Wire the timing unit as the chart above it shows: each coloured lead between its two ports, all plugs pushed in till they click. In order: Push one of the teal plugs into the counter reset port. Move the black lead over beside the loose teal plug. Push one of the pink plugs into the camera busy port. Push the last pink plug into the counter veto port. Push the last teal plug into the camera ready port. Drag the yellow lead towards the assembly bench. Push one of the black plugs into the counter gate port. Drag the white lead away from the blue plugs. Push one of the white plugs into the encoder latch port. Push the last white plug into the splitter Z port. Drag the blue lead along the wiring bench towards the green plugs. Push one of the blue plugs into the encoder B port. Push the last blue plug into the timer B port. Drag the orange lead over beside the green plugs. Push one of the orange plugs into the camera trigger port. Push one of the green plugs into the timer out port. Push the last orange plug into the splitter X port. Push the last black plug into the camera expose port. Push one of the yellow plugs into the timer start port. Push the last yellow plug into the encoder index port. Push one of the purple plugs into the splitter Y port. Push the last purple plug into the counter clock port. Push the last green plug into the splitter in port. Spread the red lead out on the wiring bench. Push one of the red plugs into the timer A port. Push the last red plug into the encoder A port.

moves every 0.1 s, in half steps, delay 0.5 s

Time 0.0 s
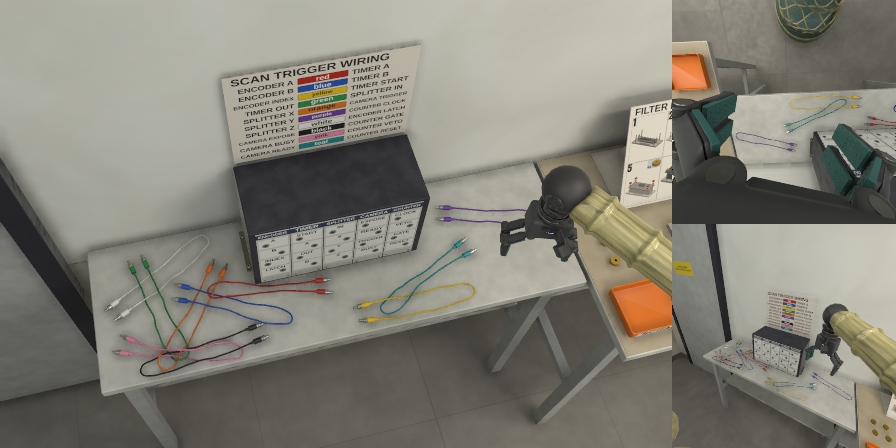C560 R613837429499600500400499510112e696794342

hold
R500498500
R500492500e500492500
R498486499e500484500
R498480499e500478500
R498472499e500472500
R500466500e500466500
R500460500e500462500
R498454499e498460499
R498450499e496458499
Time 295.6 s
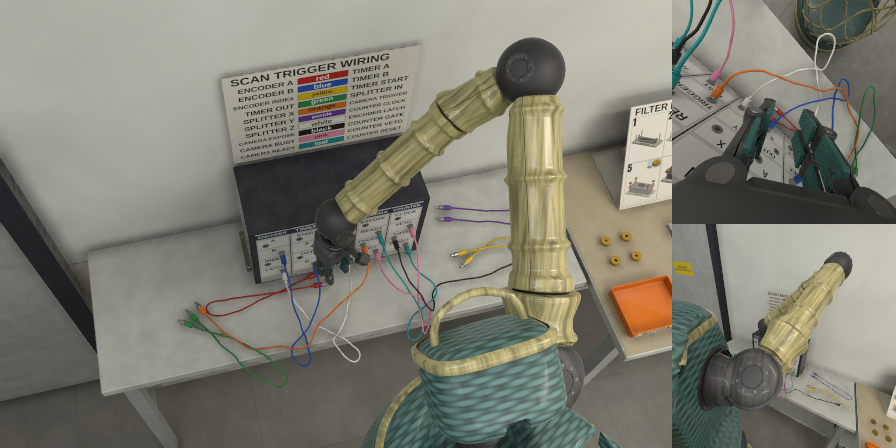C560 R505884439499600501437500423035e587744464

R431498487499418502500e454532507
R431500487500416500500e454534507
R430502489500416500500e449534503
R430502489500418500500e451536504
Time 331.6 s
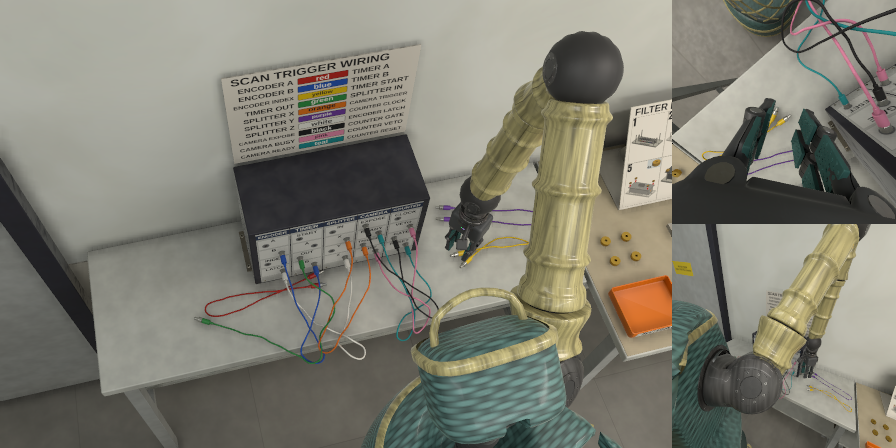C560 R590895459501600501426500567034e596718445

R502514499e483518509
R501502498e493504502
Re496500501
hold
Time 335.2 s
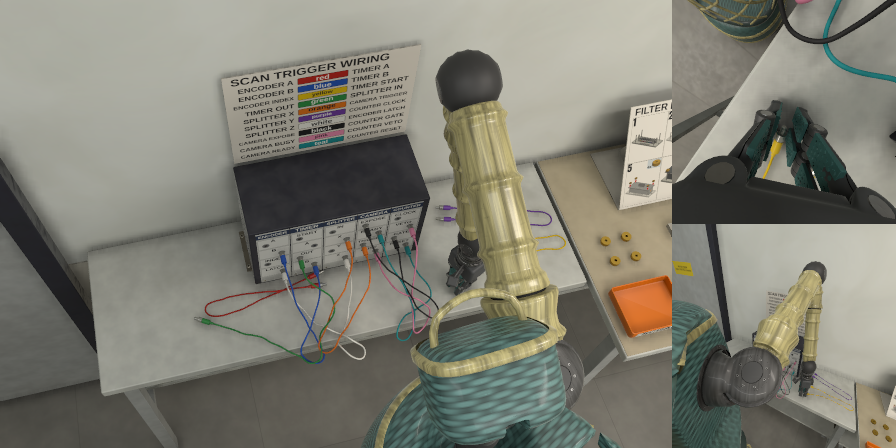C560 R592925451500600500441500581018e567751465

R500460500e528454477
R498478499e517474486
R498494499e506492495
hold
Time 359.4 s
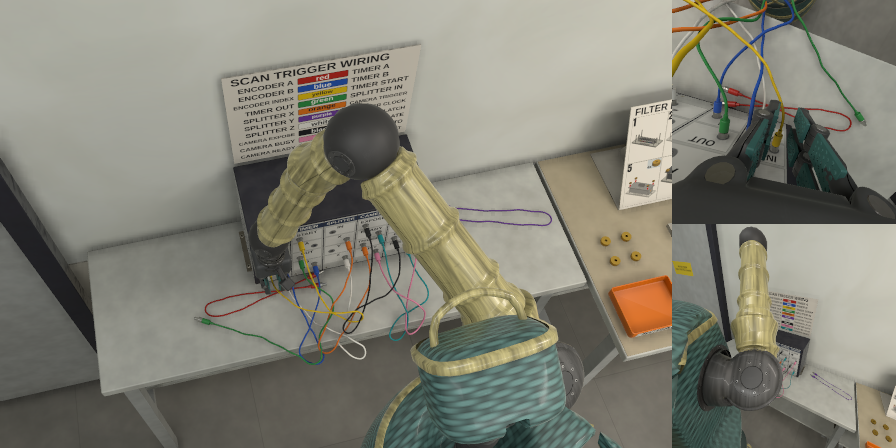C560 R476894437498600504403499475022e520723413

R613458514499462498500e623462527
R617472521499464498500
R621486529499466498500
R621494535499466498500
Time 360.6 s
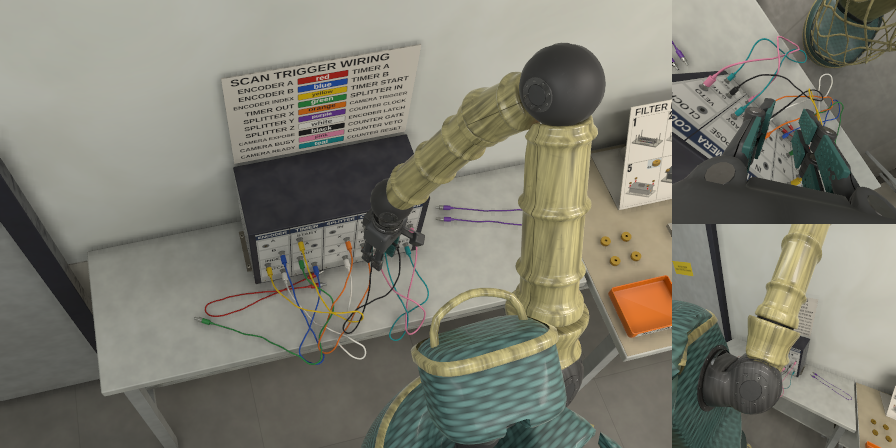C560 R541865443496600501438498421035e596701424

R582550581501470496500e585564543
R576558586501470496500e574570546
R567564589502470499500e561574548
R559568589502474499500e550578549
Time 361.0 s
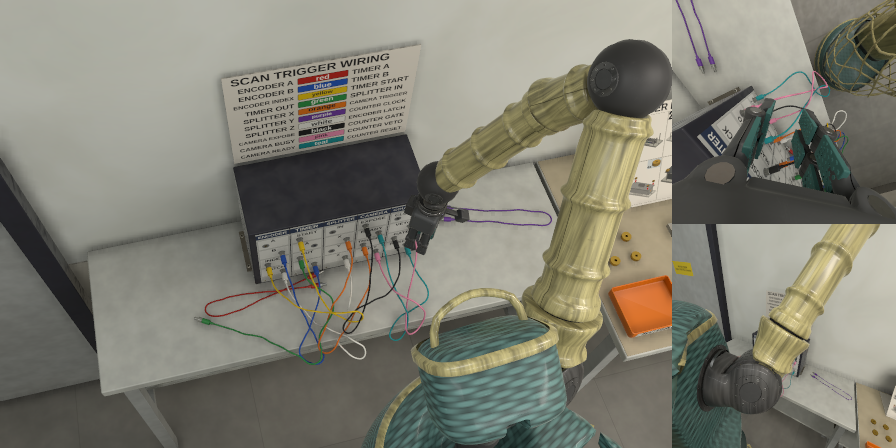C560 R565871456496600500460499409035e621710432

R551574587501478496500e537582551
R543580584502484499500e526586552
R536588574502492499500e511584554
R530592559e499580552
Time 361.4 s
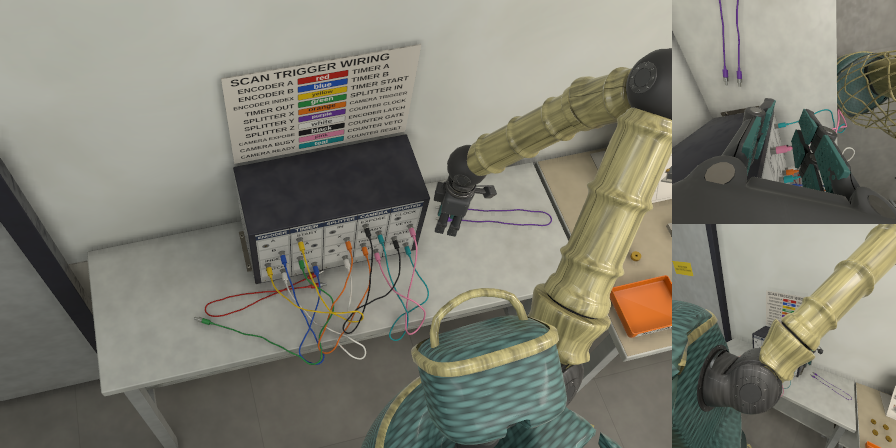C560 R582882474497600499482499402035e641726441

R518580537e489564543
R509560517
R505532504
R501510498
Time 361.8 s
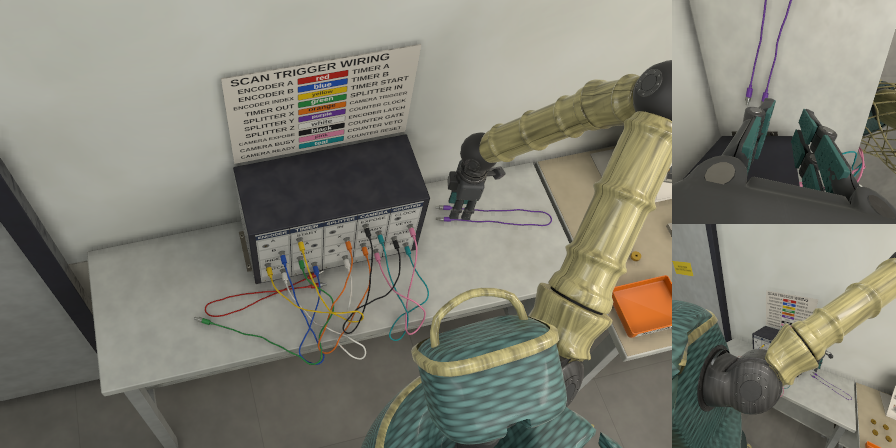C560 R591897491497600499496499400035e648741450

hold
hold
R500500500
hold
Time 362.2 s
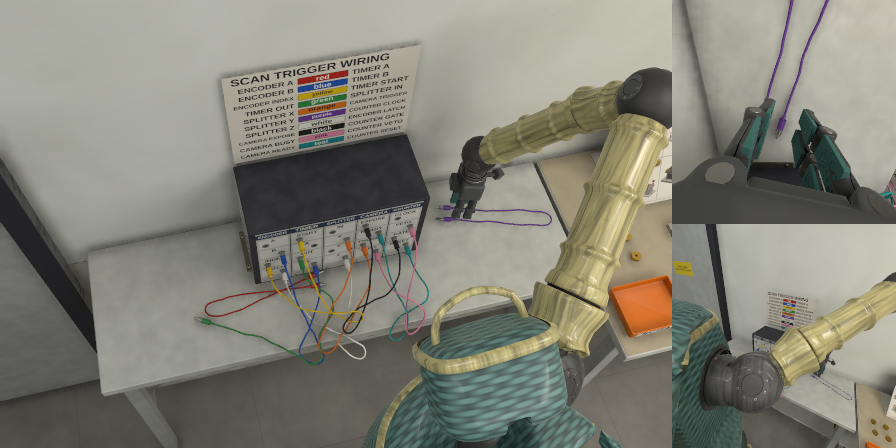C560 R595914500498600499497499400035e647755459

hold
hold
R499516496500502500485
R502534494
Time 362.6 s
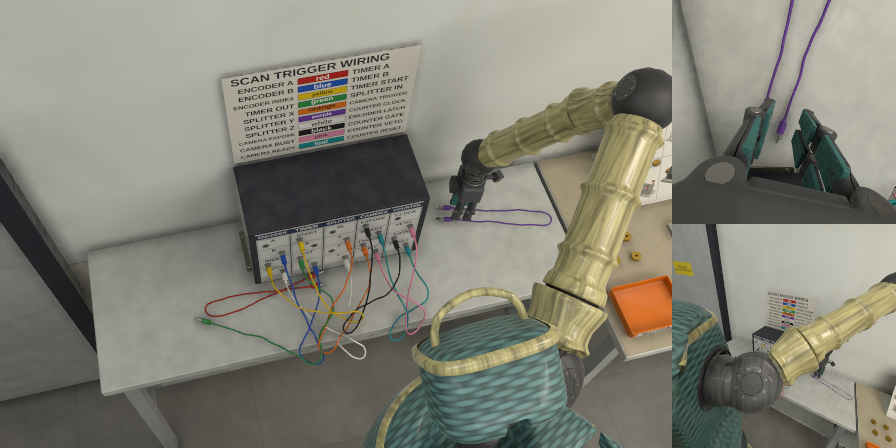C560 R595915500498600500497500400035e646755460

R501538496500502500500
R501534498e492522514
R501526498
R501516498
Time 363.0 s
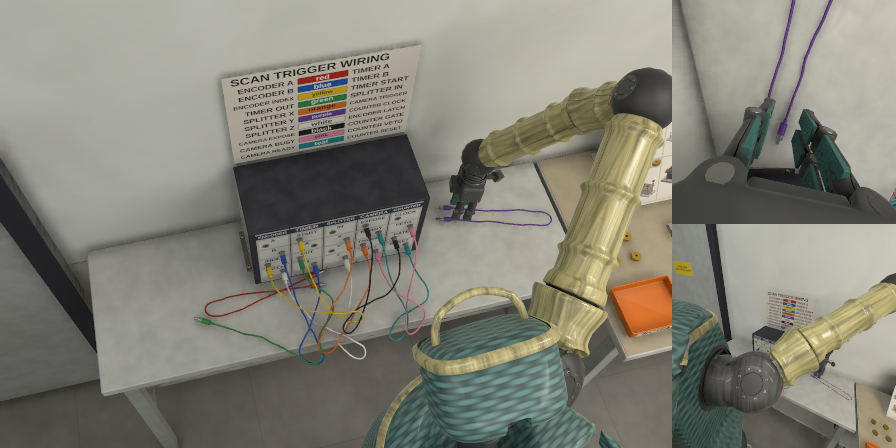C560 R596916500498600500497500400035e645757460

R498508499
R498502499500500500481
hold
R501502498
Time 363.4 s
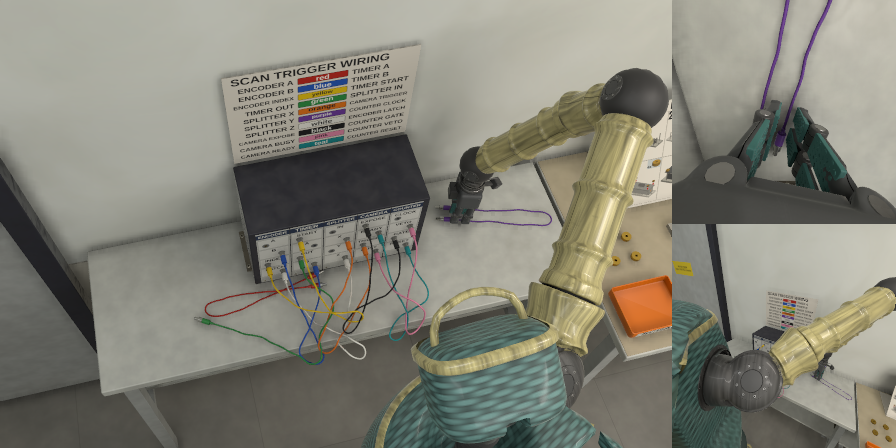C560 R596924499498600500495500400020e643762464

hold
R499500498
R499492498
R501480498
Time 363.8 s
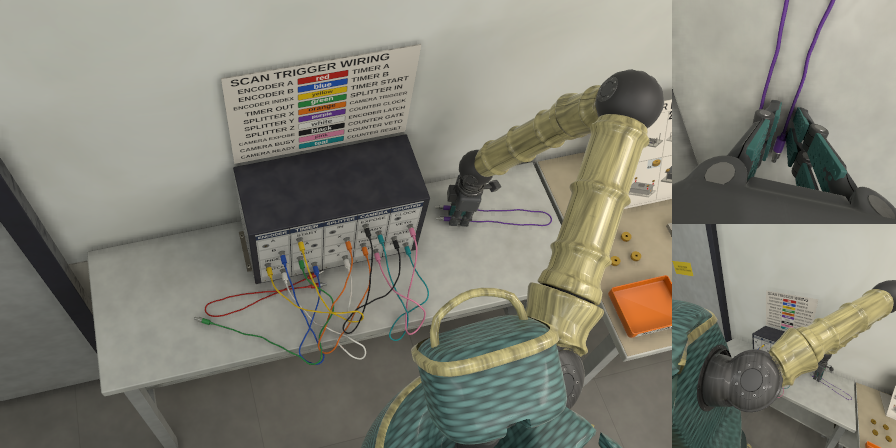C560 R596926499498600500495500400014e642762464

R501462498
R497442495e518462474
R495418488e522444461
R494398477e524428449
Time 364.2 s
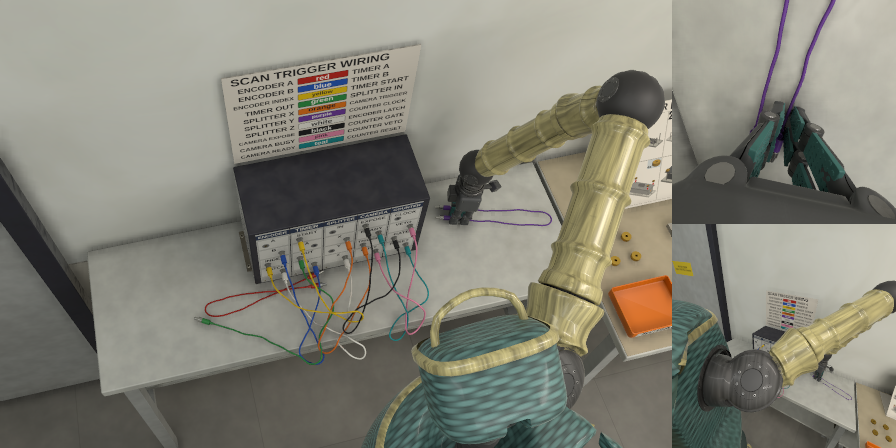C560 R596926499498600500495500400011e643762464

R488388463e521416439
R485386447499504498500e512412435
R481394433499514498500e498408432
R473402423498524499500e486408431
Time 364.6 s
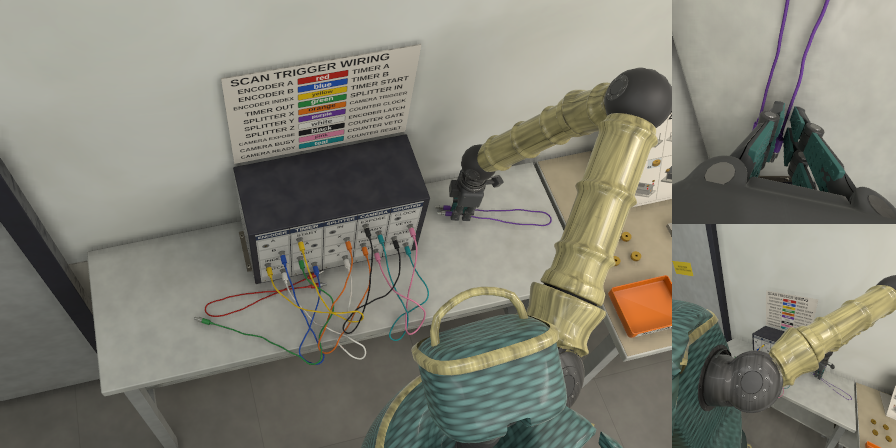C560 R596916499498600500495500400011e646753458

R465412416500530500500e469408430
R456420411500536500500
R444432410498540501500
R429444409498544501500
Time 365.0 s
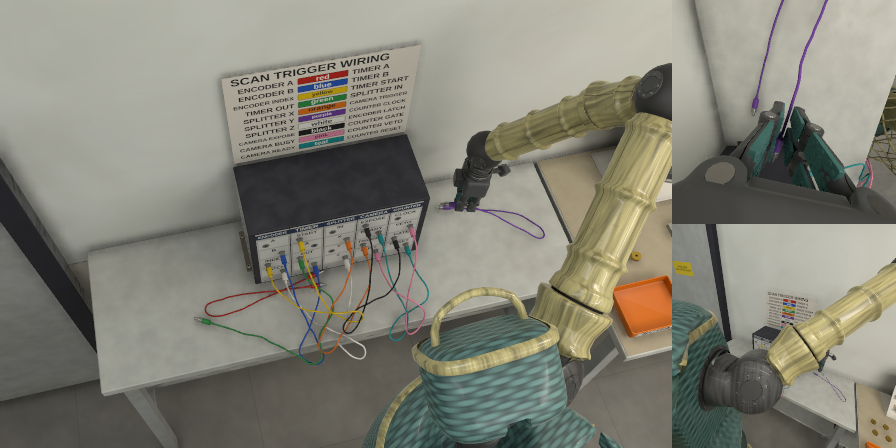C560 R594894491498600501494501400011e649738448

R415462416498546501500e390434462
R402478422499548502500e372448474
R392494429499548502500
R388506436499548502500
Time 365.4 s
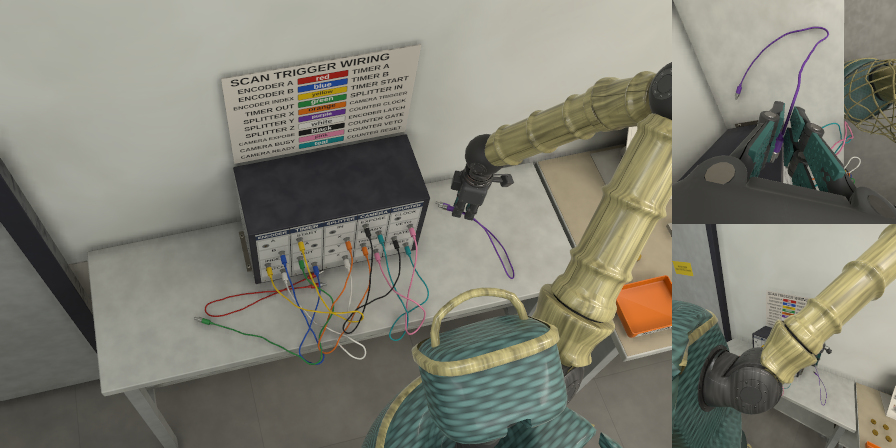C560 R585873471498600502468501405011e637713429

R385518444499548502500
R384526450499546502500
R386540457499546504500
R390552464499546504500
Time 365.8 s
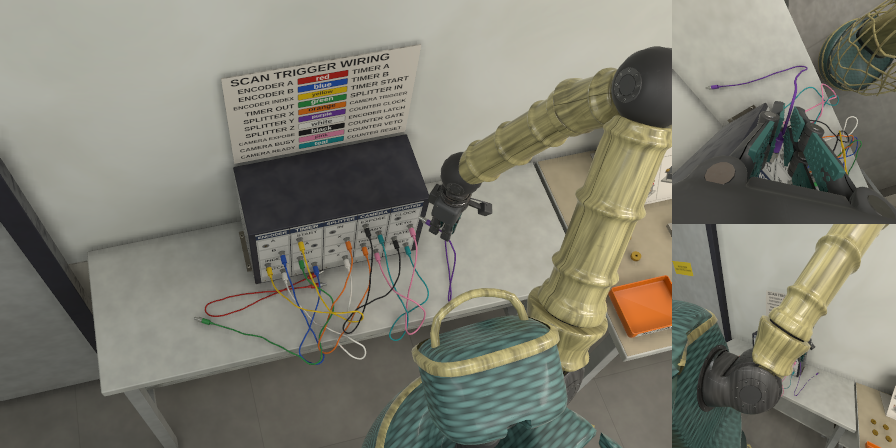C560 R566865453498600503437501422011e606699421

R398570477501542502500
R409586489501534502500
R428596509499518504500
R450600527499506502500
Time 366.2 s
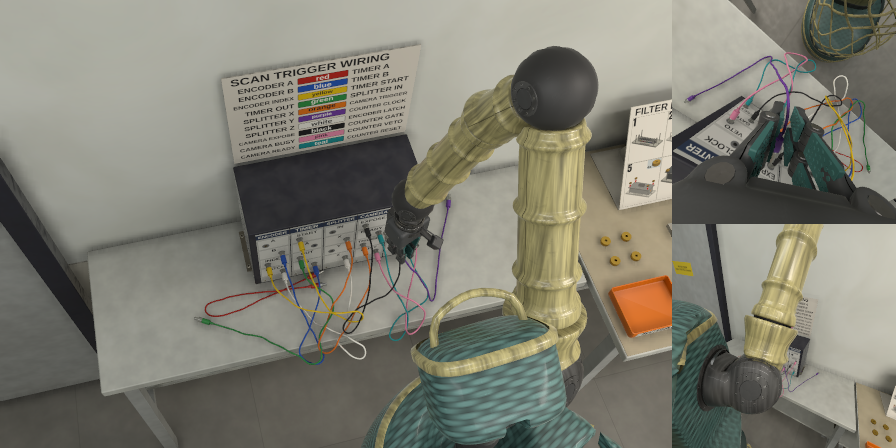C560 R541870442500600504414502449011e568699416

R472584531
R484558524
R490530512501500502500
R496510505
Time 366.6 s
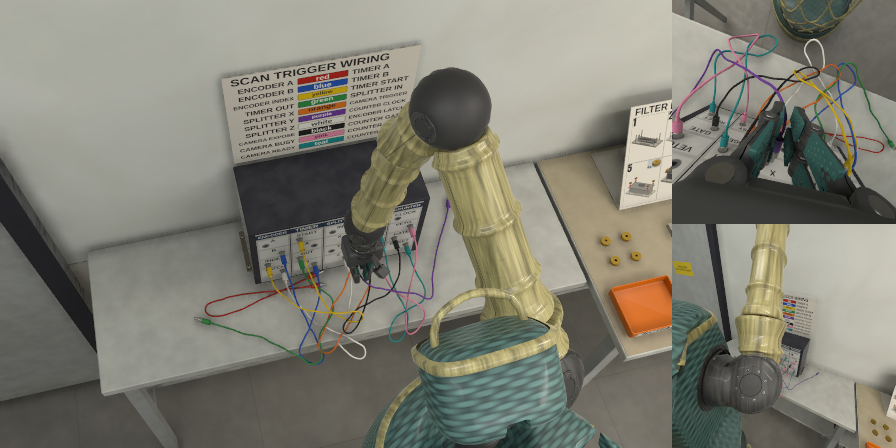C560 R520886438500600505403501475011e538714419

hold
hold
hold
hold
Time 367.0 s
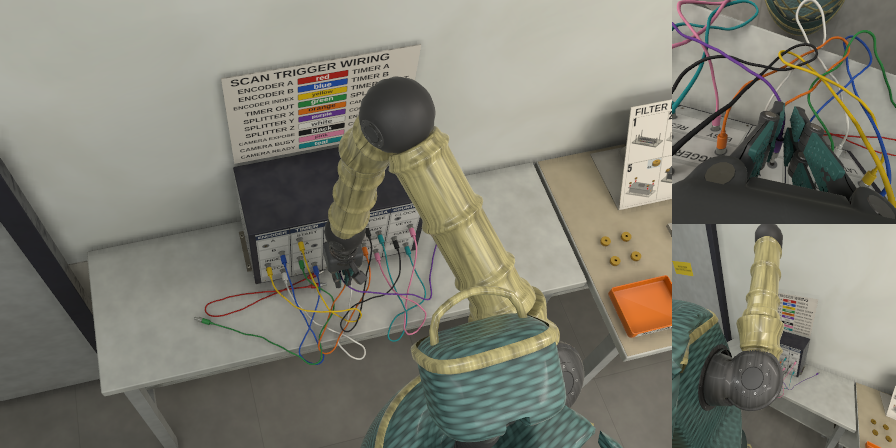C560 R515901444500600504403501477011e530725426

R497500503496500501500
R495500509494500500500
R496502511
R497502510
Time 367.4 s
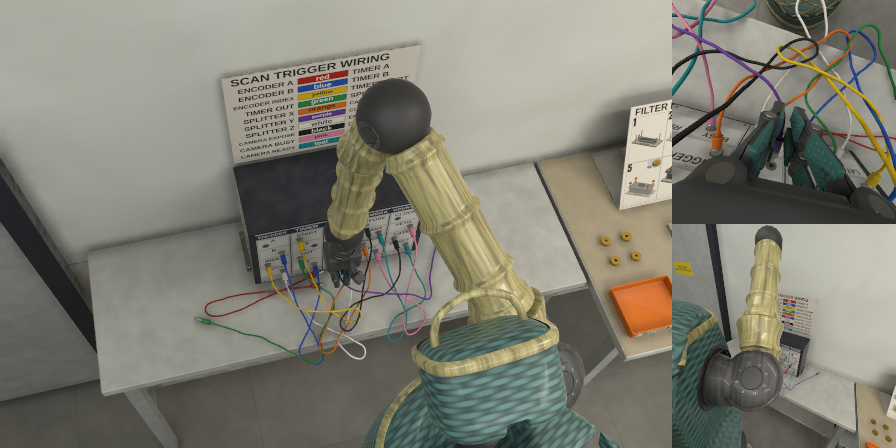C560 R514902445499600504403500477011e529726427

R496500507
R495498509
R496500513
R497500518
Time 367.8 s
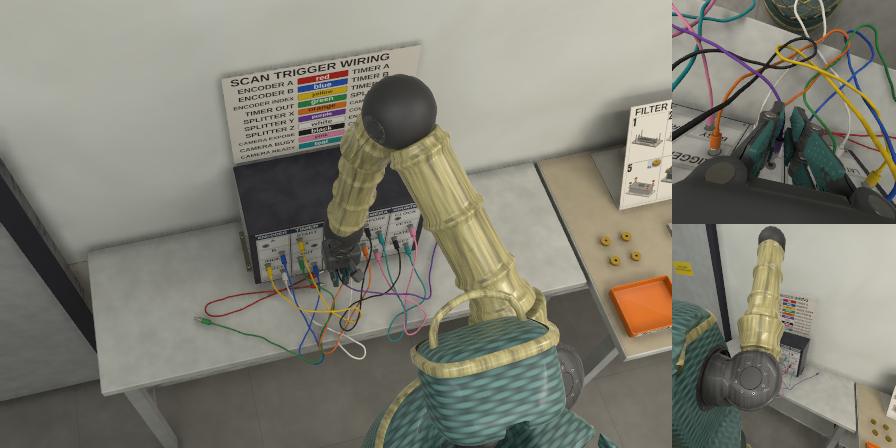C560 R514902446499600502403499477011e532727430

R495500517
R495500517
R495500517
hold
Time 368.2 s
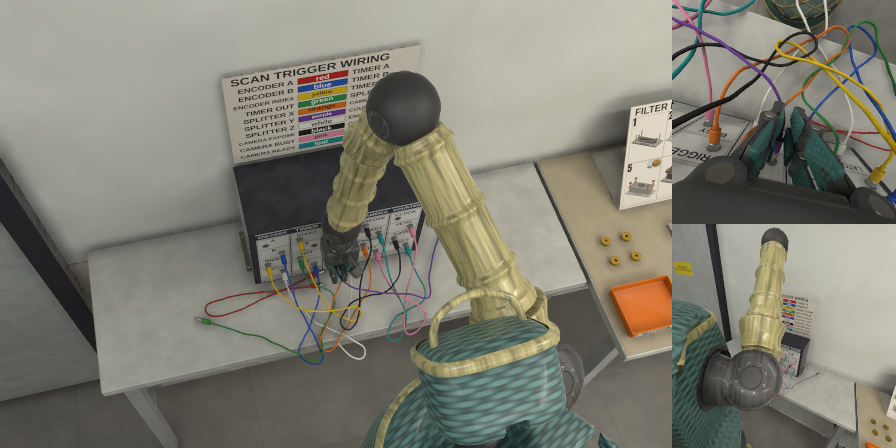C560 R513902448499600501403500477011e534728432

hold
hold
hold
R498500506
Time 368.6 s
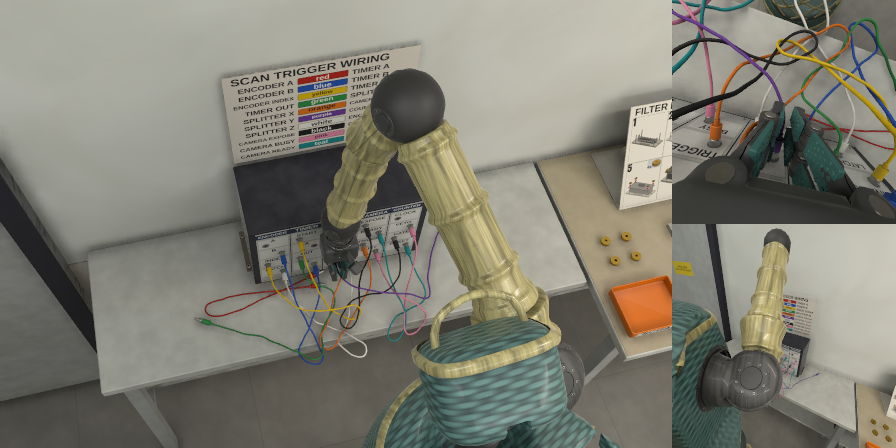C560 R513902449499600501403500476011e535728434

R499500504502502501510
hold
R499500502
hold
R501498498
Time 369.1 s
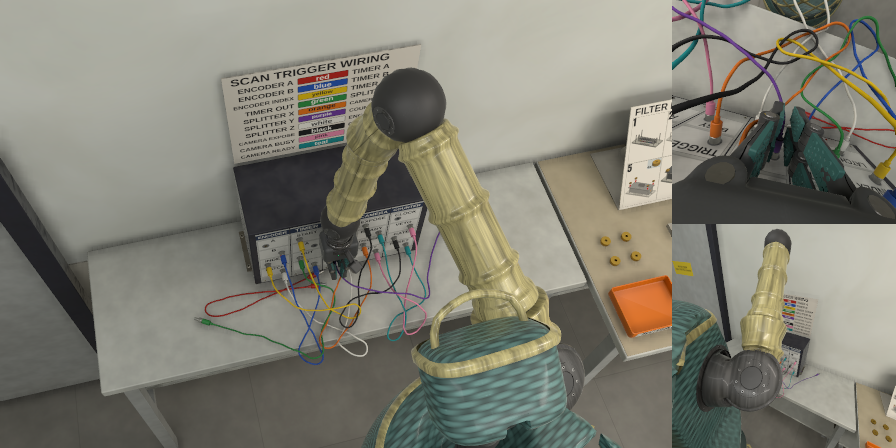C560 R513902450499600501403499476011e535728434

R502490494
R503480489
R506468481
R511452472e529458473
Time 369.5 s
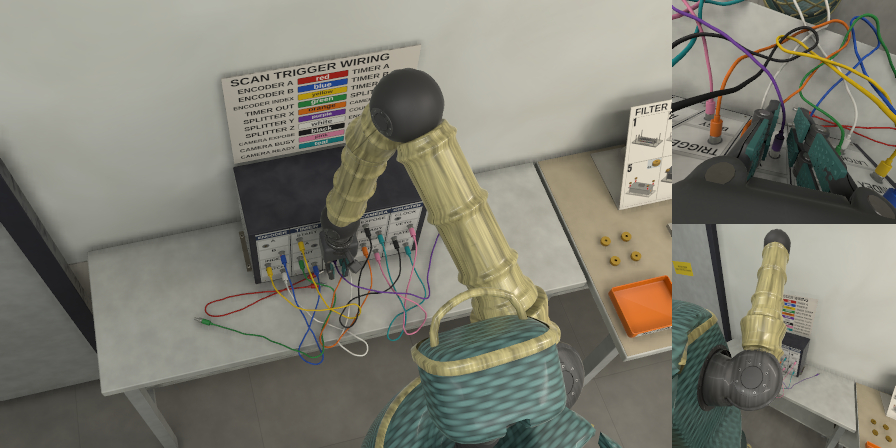C560 R513902451499600502403499477022e535728433

R523428465
R540408464500500500513
R563402473500508500500
R581410487498518499500
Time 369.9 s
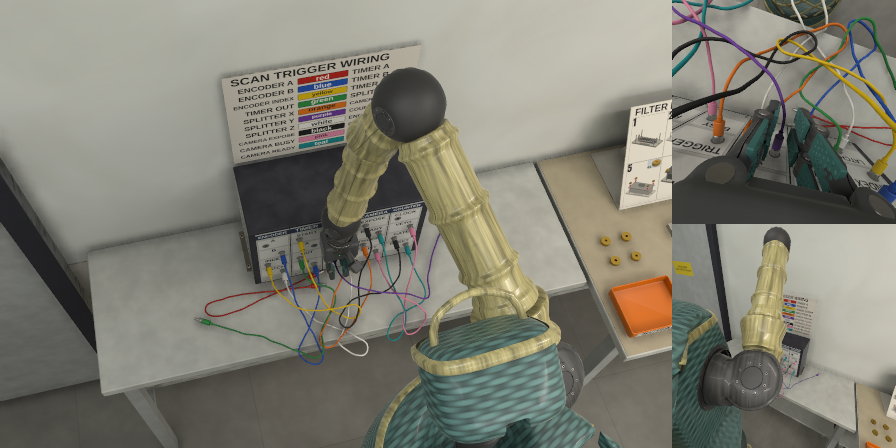C560 R513899449499600501403499477022e536724430

R598432507498522499500
R612452524499524498500
R617472536499524498500e602478500
R616486544499522498500
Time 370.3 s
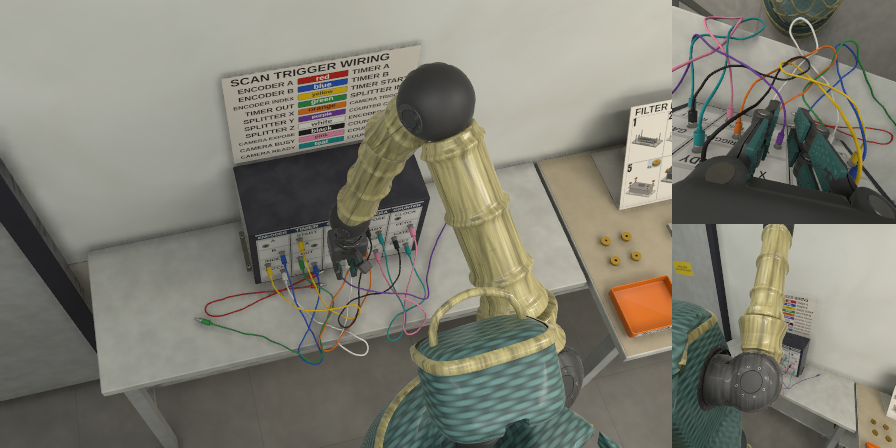C560 R518885443499600502403499477026e546712423

R616498552499522498500
R611506561499522498500
R604520571501522498500
R593532581501522496500
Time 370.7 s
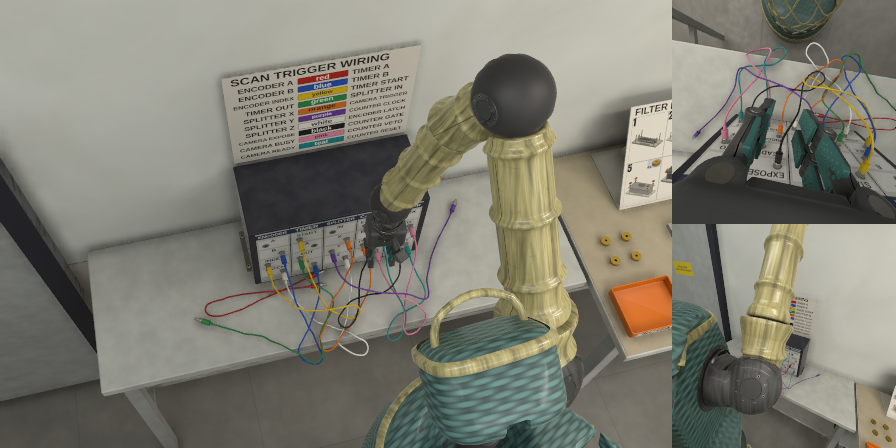C560 R539869443499600502400499493035e570699415

R578544588499522496500
R563556595501520498500e529558576
R549568599501518498500e520568584
R539578598501518498500e507578586
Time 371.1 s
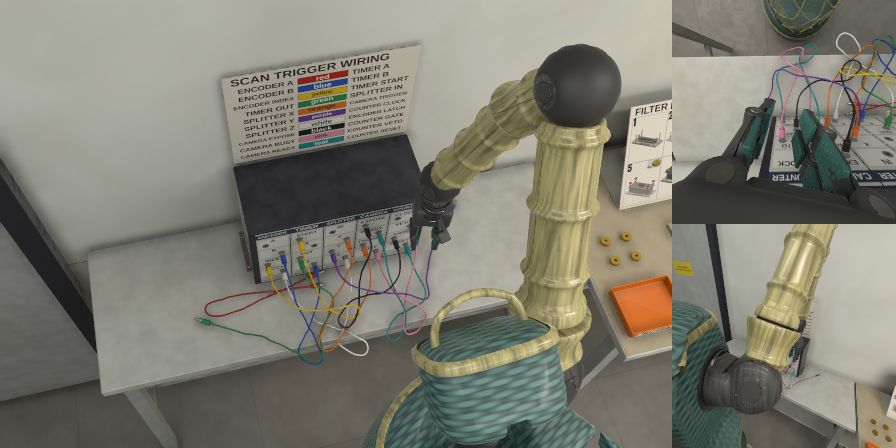C560 R565868454498600500400498509035e592698420

R526586592502514499500e499584585
R519590587502510499500e498590583
R515598576502506499500e495594578
R512600558502504499500e492594569
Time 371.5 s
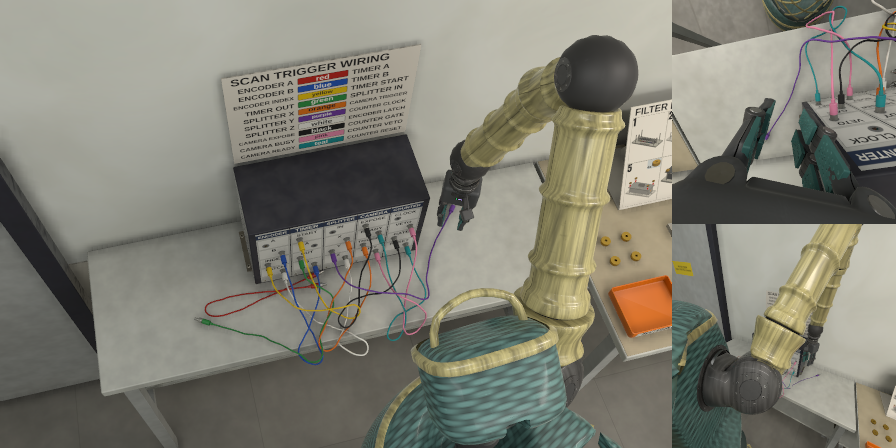C560 R582877473499600500403499525035e603708434

R508584536
R504562516
R501534502
R500512500
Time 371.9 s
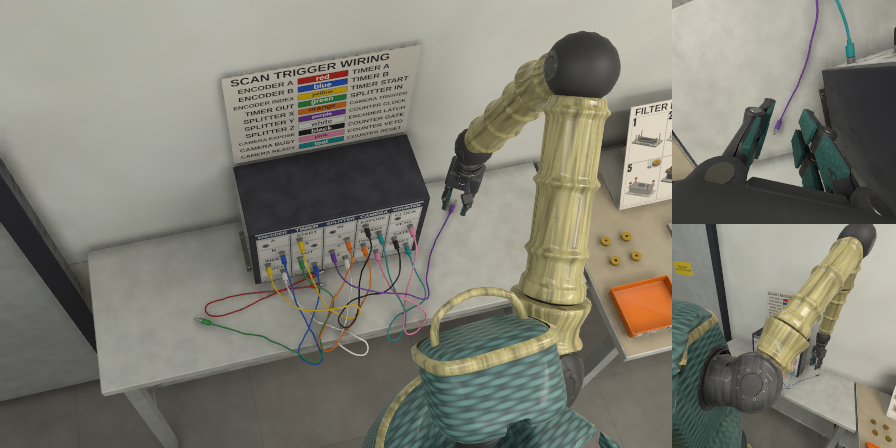C560 R588895494499600499406500535035e605726452

hold
hold
R497518491502506499491
R493536483502512499500
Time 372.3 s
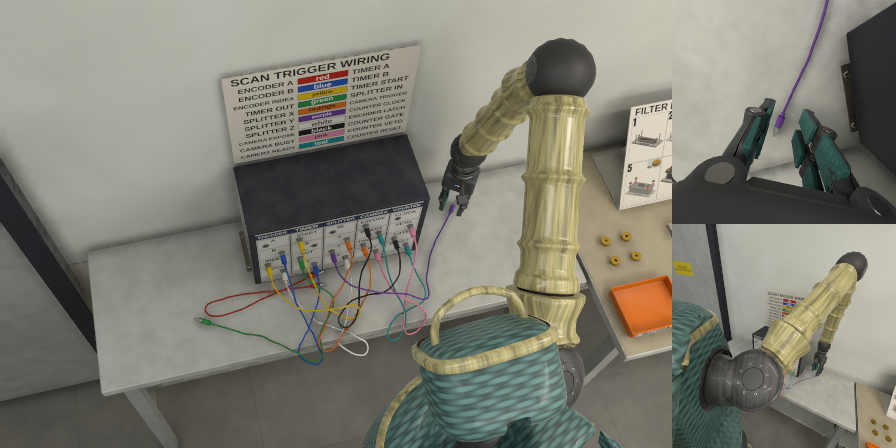C560 R590915502500600499407500537035e603744465

R493538488502510499500
R497532497
R500524500
R501518498
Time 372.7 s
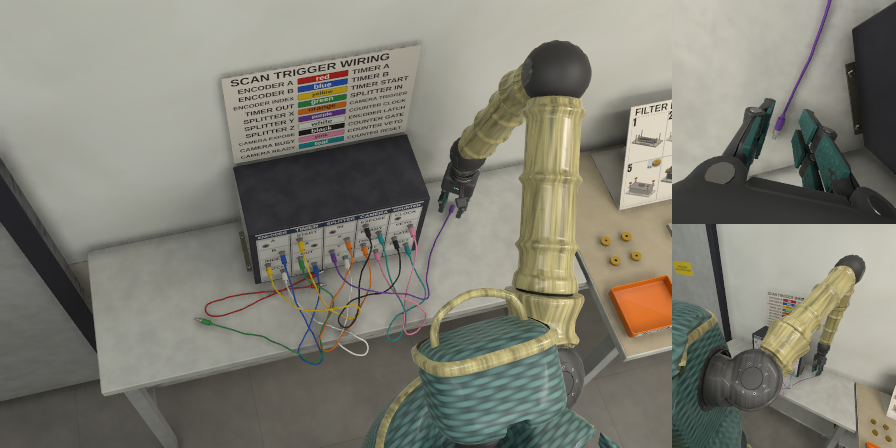C560 R590916503500600500407500538035e601745465

R499510498
R499504498500500500474
hold
hold
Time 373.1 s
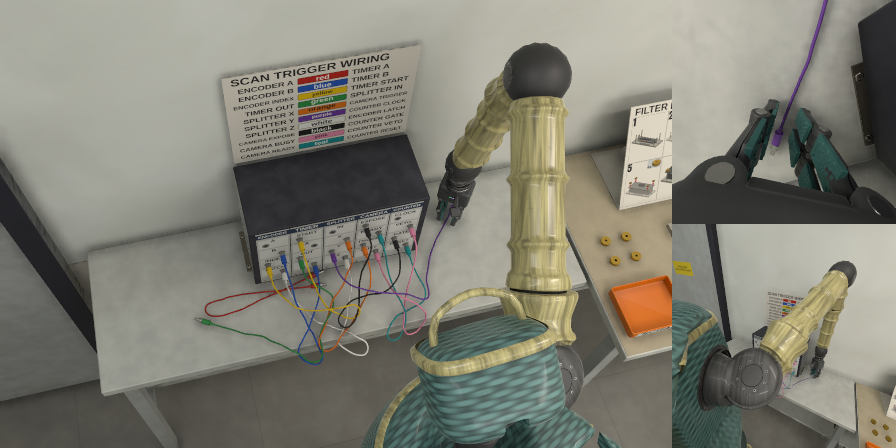C560 R589923501501600501410500543026e597750468

hold
R501502498
R501494498
R501482498
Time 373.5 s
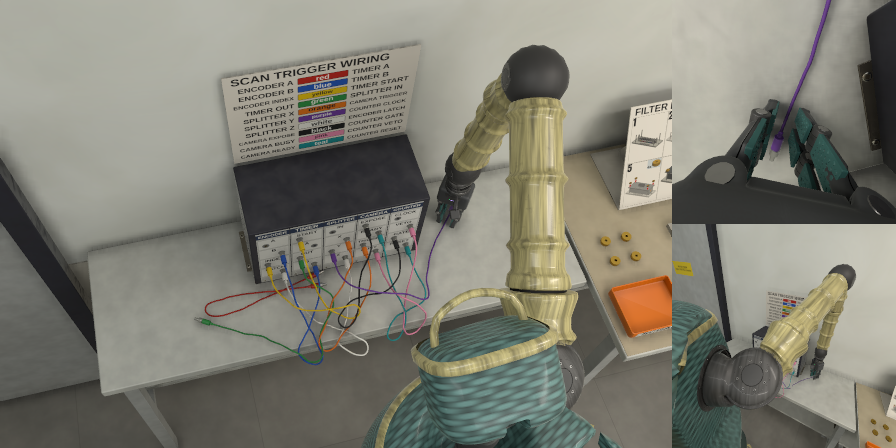C560 R589926501500600502410500543014e597752469

R498462499
R499442498
R496414493
R495394484e519412443
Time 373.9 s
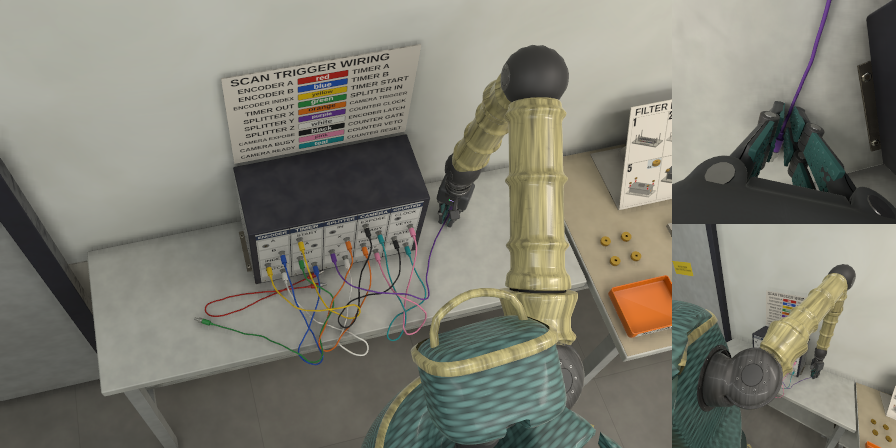C560 R589926501501600502410500543011e597752469

R493382475e519404432
R488380465500496500500e515402423
R485384454499490498500e511406417
R480390444499484498500e512410412
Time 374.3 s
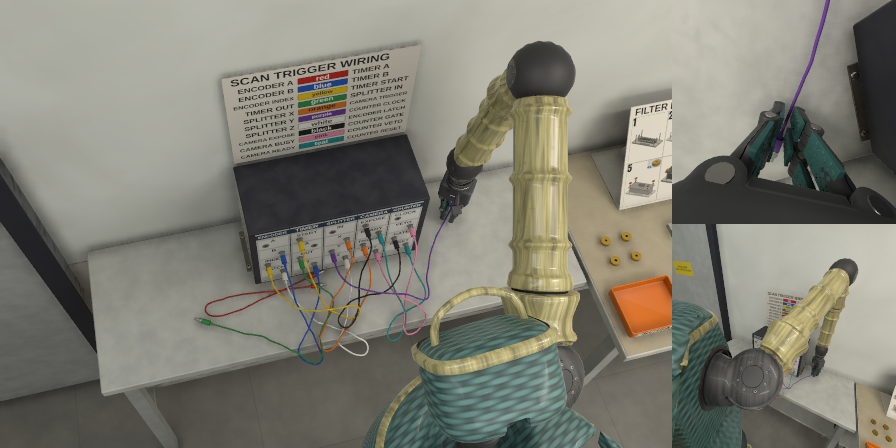C560 R589916500501600502410500543011e599741463

R476396434500478500500e513416408
R473406423498474499500e512424405
R465420410498468499500e509434409
R457436401500464500500e505442414
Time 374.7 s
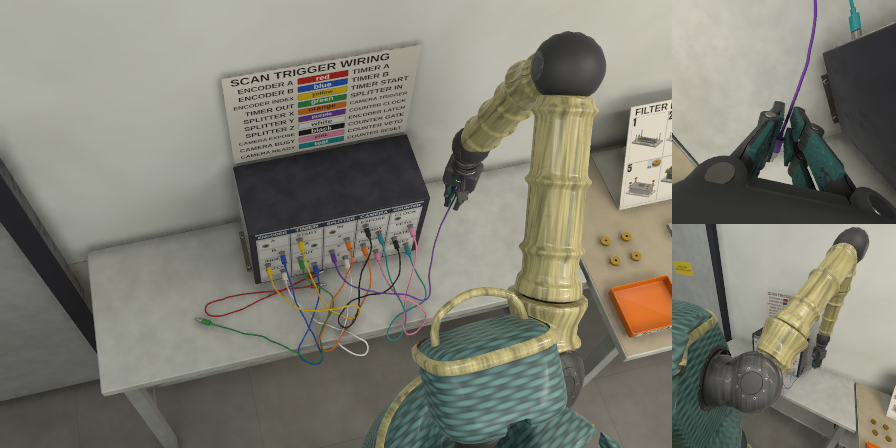C560 R587893495500600502409499542011e602724451

R445456398500460500500e493454427
R435474399498456499500e479468445
R421498409498454499500e456484472
R414524426500458500500e434502503
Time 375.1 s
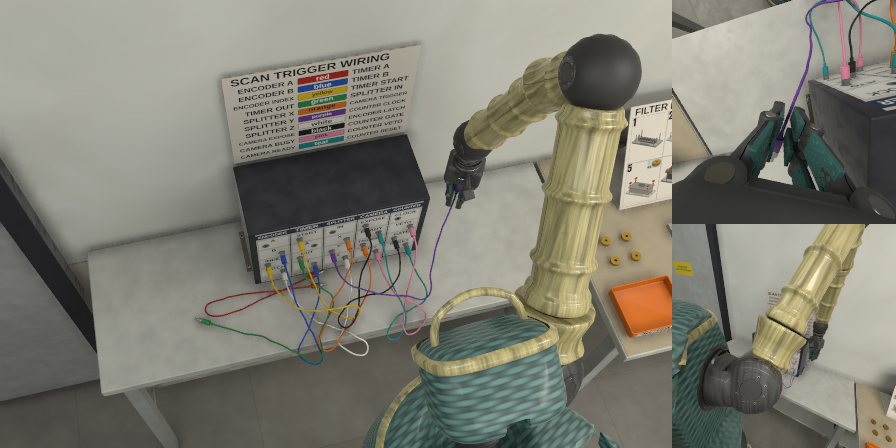C560 R582868478500600503403500524011e604702425

R424558466499474502500e413528547
R446582506497490503500e408552576
R468578524e432556573
R486556525e459542552
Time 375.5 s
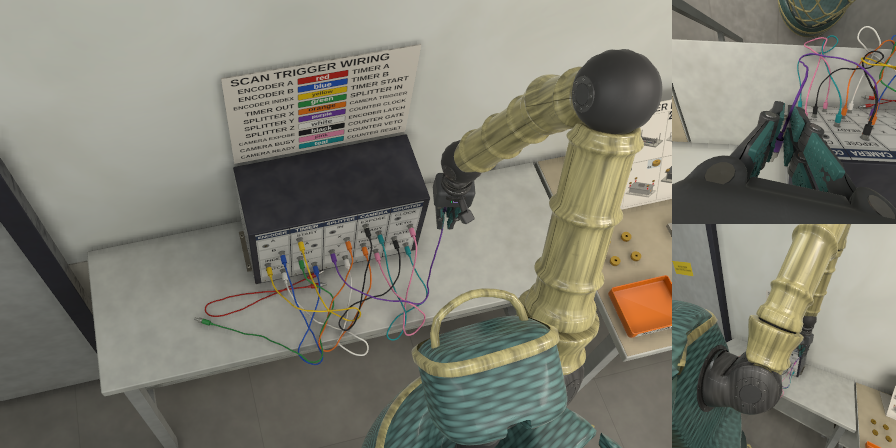C560 R569860456500600504400500493011e597694412

R496526513e481522528
R497506503e495508509
Re498500501
hold
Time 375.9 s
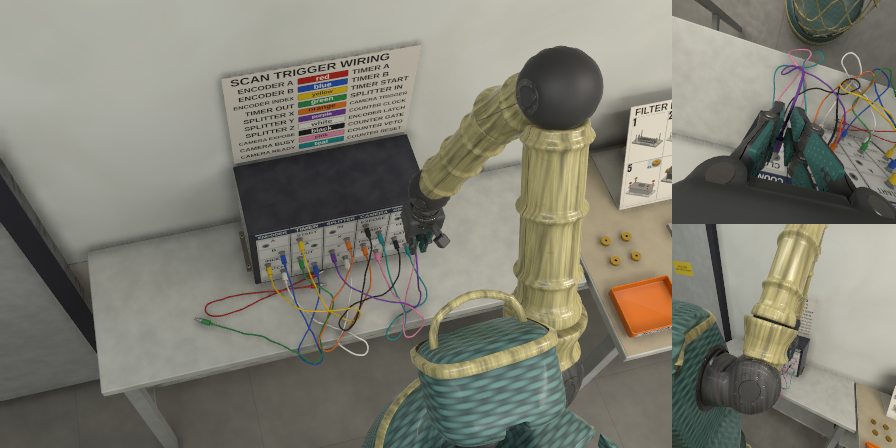C560 R555873452500600503403501477011e578703424

hold
hold
hold
hold
